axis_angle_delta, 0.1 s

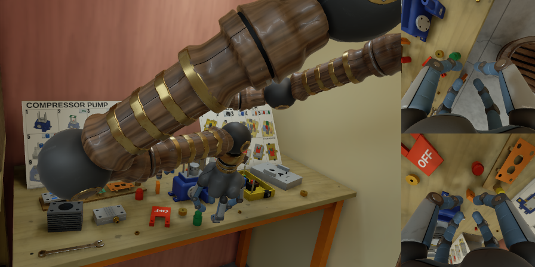R 787 -9 106, 8 -17 -98, 84 -52 16, 38, tips 0 -29 179, 29 0 179, 0 29 179, -29 0 179. L 477 0 109, 31 -19 -93, -56 -83 -2, 43, tips 0 31 178, 31 0 179, 0 -31 179, -31 0 179. Camera -85 634 601, 69 -66 -29, -66 -74 11

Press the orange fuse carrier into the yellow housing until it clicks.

right position: 1.4 -0.9 -2.4; rotation: -0.78 0.12 0.61 3.3; gripper: 3.8; thumb: 0.0 0.0 0.0; index: 0.0 0.0 0.0; middle: 0.0 0.0 0.0; ring: 0.0 0.0 0.0
left position: 0.0 0.0 0.0; gripper: 4.3; thumb: 0.0 0.0 0.0; index: 0.0 0.0 0.0; middle: 0.0 0.0 0.0; ring: 0.0 0.0 0.0
